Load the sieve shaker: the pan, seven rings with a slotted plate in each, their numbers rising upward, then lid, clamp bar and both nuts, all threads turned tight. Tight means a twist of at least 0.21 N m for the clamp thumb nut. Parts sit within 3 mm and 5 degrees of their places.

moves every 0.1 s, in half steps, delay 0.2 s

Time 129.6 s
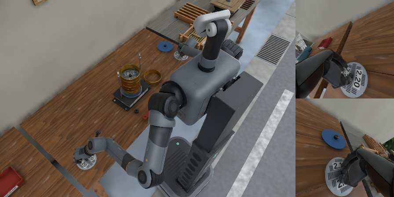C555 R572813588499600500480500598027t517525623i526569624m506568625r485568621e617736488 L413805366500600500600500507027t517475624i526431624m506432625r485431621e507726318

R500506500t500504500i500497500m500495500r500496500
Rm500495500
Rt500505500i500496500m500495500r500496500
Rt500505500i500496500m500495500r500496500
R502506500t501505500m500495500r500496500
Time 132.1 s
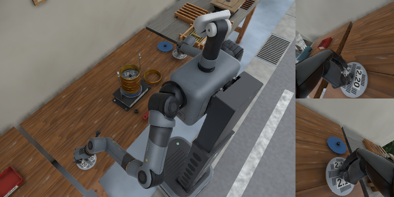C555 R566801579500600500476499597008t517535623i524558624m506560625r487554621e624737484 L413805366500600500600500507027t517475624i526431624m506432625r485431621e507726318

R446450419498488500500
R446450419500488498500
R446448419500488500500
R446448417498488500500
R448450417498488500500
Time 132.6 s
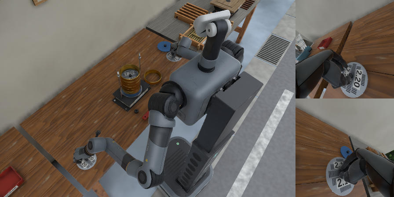C555 R554788559500600501466499594008t517535623i524558624m506560625r487554621e630739476 L413805366500600500600500507027t517475624i526431624m506432625r485431621e507726318

R446450419498486500500e496504496
R446448419498486500500e490504502
R446448419498488500500e482506502
R446448419498488500500
R446448417500488500500
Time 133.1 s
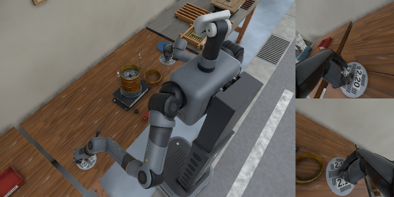C555 R539774537500600501455499590008t517535623i524558624m506560625r487554621e630740473 L413805366500600500600500507027t517475624i526431624m506432625r485431621e507726318

R448448417500486500500
R448450417498486500500
R448450419498486498500
R448450417498486500500
R446452417500484500500e442506513
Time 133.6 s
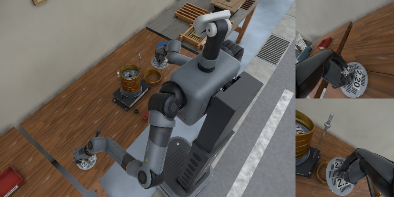C555 R523759512500600500444500583008t517535623i524558624m506560625r487554621e621743474 L413805366500600500600500507027t517475624i526431624m506432625r485431621e507726318

R444456419500482500500e434504515
R437458423498482500500e426502513
R429464427498480500500
R417474440500476500500
R407486458500472500500t501517494m500491496
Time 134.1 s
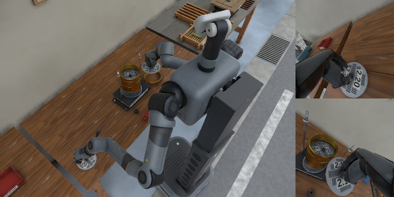C555 R507746490500600500432500573008t517535623i524558624m506560625r487554621e604745477 L413805366500600500600500507027t517475624i526431624m506432625r485431621e507726318

R400500484498472500500
R400512506498472500500
R418518518498476502500
R442516523498484502500
R468510515500492502500
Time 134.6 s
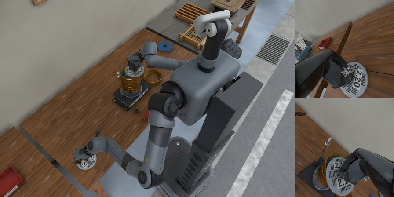C555 R481745483501600501415501553008t516535623i524557624m506560625r487554621e582741480 L413805366500600500600500507027t517475624i526431624m506432625r485431621e507726318

R488504508
hold
R502500504500500502500
hold
hold
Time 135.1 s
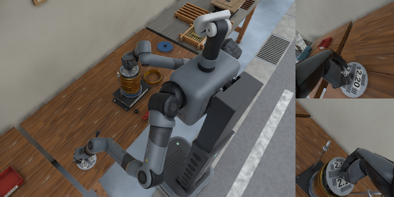C555 R475747486500600500413500549008t516535623i524557624m506560625r487554621e577738482 L413805366500600500600500507027t517475624i526431624m506432625r485431621e507726318

R502510498
R504522496
R504530498
R502532500
R502530500
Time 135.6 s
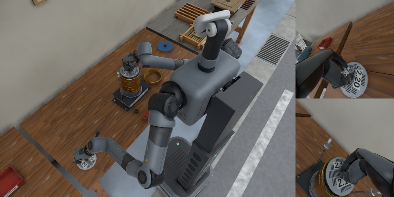C555 R476749486500600500413500549008t516535623i524557624m506560625r487554621e579739482 L413805366500600500600500507027t517475624i526431624m506432625r485431621e507726318

R500528500
R500520500
R502510500
hold
hold
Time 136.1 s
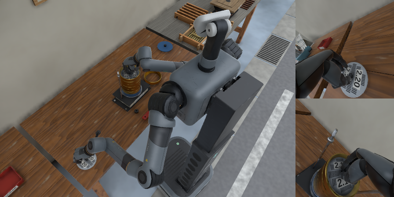C555 R476757486500600500413499549008t516534623i524557624m506560625r487554621e582741481 L413805366500600500600500507027t517475624i526431624m506432625r485431621e507726318

R500504500t501513496i499493497m500493497
Rt500505499i500498499m500498499
R502502500t500499500i500501500m500501500r500501500
R502500500t500499500i500501500m500501500r500502500
R502484500t500498500i500502500m500502500r500503500
R504466498t500498500i500502500m500502500r500503500
R514454494502502502500t500494500i501507500m500505500r499507500
R532454491502504504500t501493500i501508500m500506500r499509500e516502506
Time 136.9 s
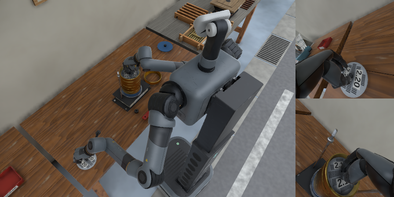C555 R476756486500600500413500549012t516532623i525559624m506562625r487555621e582741481 L413805366500600500600500507027t517475624i526431624m506432625r485431621e507726318

R562470487504506508500r499510500
R586490488506510510500m500502500r499508500
R596508500506512510500
R594524518508512510500
R579542538508510510500
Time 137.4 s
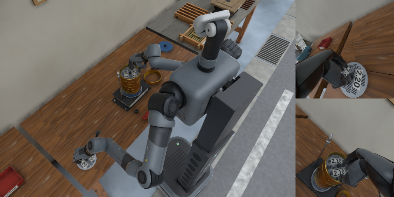C555 R488747483494600504415493553026t517525623i525568624m506569625r486567621e591743480 L413805366500600500600500507027t517475624i526431624m506432625r485431621e507726318

R563558553508510510500
R549572555508508508500
R539580551508506508500e580484484
R537584545508504510500e568484479
R537588543508504510500e559488471
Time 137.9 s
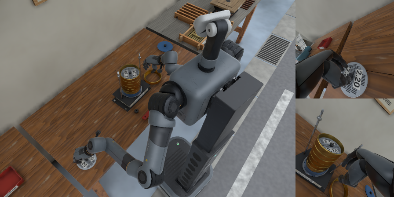C555 R507757492486598511422482560027t517525623i525568624m506569625r485569621e621743474 L413805366500600500600500507027t517475624i526431624m506432625r485431621e507726318

R535590539508504510500e545492467
R535590537508504510500
R535588537508504508500
R533584535508504508500
R527570527506502508500
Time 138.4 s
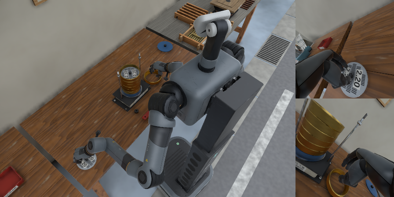C555 R516780505478596519427471561027t517525623i525568624m506569625r485569621e635740467 L413805366500600500600500507027t517475624i526431624m506432625r485431621e507726318

R522554518504502506500
R512530510
R504512504
hold
hold
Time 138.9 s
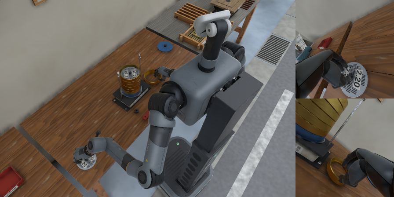C555 R524800513472593525431463562027t517525623i525568624m506569625r485569621e636743456 L413805366500600500600500507027t517475624i526431624m506432625r485431621e507726318

hold
R502516502t500501500i500501500m500499500r500497500
R502534502t500506499i500498500m500498499
R500536502t500502500i500499500r500499500
R500530500t500503500r500499500e486508486
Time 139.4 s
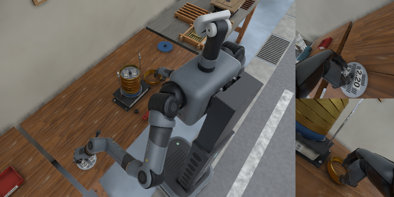C555 R524802513472593525431463562026t517525623i525568624m506568625r486568621e635743455 L413805366500600500600500507027t517475624i526431624m506432625r485431621e507726318

R500528500t501509498i500496499m500497499e486508486
R500526498t500501500i500500501m500501500e484508484
R500518498t500506498i500496499m500498500e490504488
R502510500t499495501i500501501m500501501
Rm500500501
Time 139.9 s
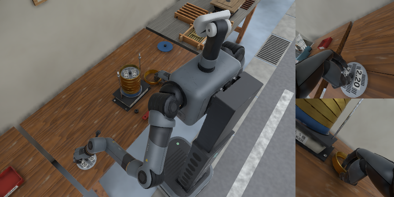C555 R524810513472593525431463562017t517532622i525566624m506566624r486566620e630746451 L413805366500600500600500507027t517475624i526431624m506432625r485431621e507726318

hold
hold
R500502500t500501501i500496500m500497500r500498500
Rt500504501i499494500m500495500r500496500
R502502500i499494500m500495500
Rt500505500i499494500m500495500r500496500
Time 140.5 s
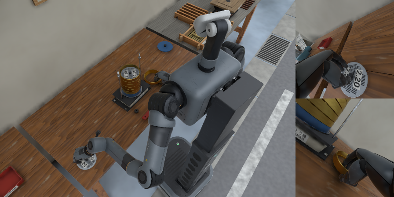C555 R524811513472593525431463562021t516528623i525566625m506566625r486566620e629746450 L413805366500600500600500507027t517475624i526431624m506432625r485431621e507726318

Rt500506500i499494500m500495500r500496500
Rt500506500i499493500m500495500r500496500
Rt500505500i499493500m500494500r500501500
Rt500501499i500497499m500494499
R500500500t500503499i500495498m500499499r500500501
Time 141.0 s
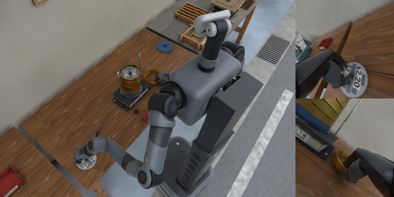C555 R524811513472593525431463562005t517536624i524557625m506558625r486560621e630746450 L413805366500600500600500507027t517475624i526431624m506432625r485431621e507726318

Rt502517494i499486495m500498498r500499500
Rt505533486i499482492m500495497r500496499
R500500500t508543478i498480490m500491496r501492497
R498492502i499484491r501493497
R498482502t508542478i499483491
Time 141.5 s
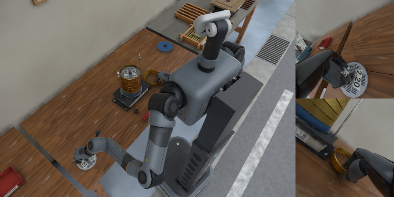C555 R524811513473593525431463562000t515535624i524549624m506553623r486562621e630746450 L413805366500600500600500507027t517475624i526431624m506432625r485431621e507726318

R500470500t507539479i498478489m500491496
R500462500i498476488m500491495
R500472500
hold
hold
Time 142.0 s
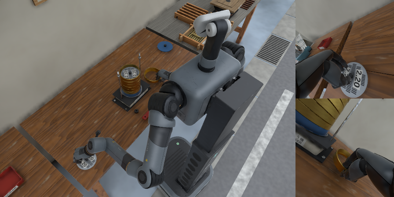C555 R524806513472593525431463562000t516539624i524553625m506553623r486560620e633744453 L413805366500600500600500507027t517475624i526431624m506432625r485431621e507726318

hold
R500480488502506502500
R499460472502514502500e506500476
R497438454500522500500e505502464
R495422442500528498500e495506444
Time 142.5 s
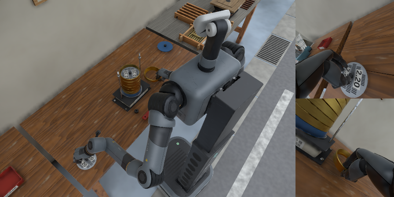C555 R524803512473593525432463563000t516539624i524553625m506553623r486560620e634744453 L413805366500600500600500507027t517475624i526431624m506432625r485431621e507726318

R493416436500532498500e483508432
R491414434500532498500
R491414432500530500500
R489414432500530500500e461508449
R487414434500530498500e458512491
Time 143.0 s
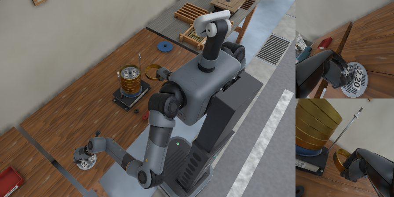C555 R523786499480593530448464577000t516539624i524553625m506553623r486560620e631745438 L413805366500600500600500507027t517475624i526431624m506432625r485431621e507726318

R485416434500526498500e454518521
R483416434500522500500t508538480m500490495r500496499e443520535
R481418434500516498500e434518523
R471420435500504498500e428512497
R461428441498492498500e430508485
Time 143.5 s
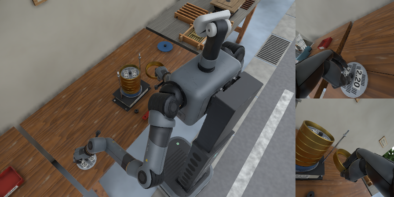C555 R520761479489594533471465589000t516539624i524553625m506553623r486560620e619749436 L413805366500600500600500507027t517475624i526431624m506432625r485431621e507726318

R453446455498480498500e442504493
R447464473498470498500r500495498e456504523
R448478489500466498500e465504549
R452486499500464500500e477504548
R456494507498464500500e489502540
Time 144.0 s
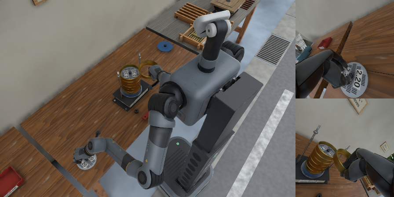C555 R509744466488594530461467586000t516539624i524553625m506553623r486560621e603751437 L413805366500600500600500507027t517475624i526431624m506432625r485431621e507726318

R460498515498464500500e493500552
R464500523500464500500e501498572
R467504531500464500500e504494580
R471506537500464500500e511490570
R473508537500466500500e513490554
